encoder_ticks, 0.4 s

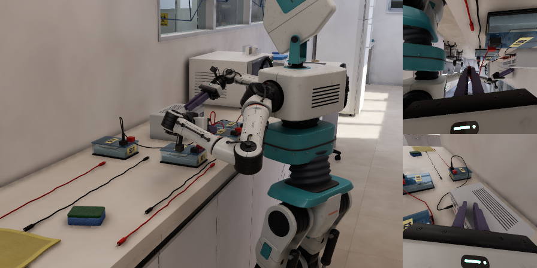R joints 75 19 -66 62 -68 57 -52, 623 65 1055, 14 85 -50, 99 -16 0, 20. L joints 122 137 -113 127 141 -87 116, 225 287 1068, 25 -91 -32, 93 32 -19, 10. Torso joints 384. Base. Camera -1060 1479 1538, 72 -64 -27, -66 -75 1
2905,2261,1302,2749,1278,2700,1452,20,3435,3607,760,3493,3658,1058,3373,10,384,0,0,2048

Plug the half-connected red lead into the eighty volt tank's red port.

2906,2262,1303,2751,1278,2700,1453,20,3487,3459,693,3487,3533,1181,3355,0,383,0,0,2048
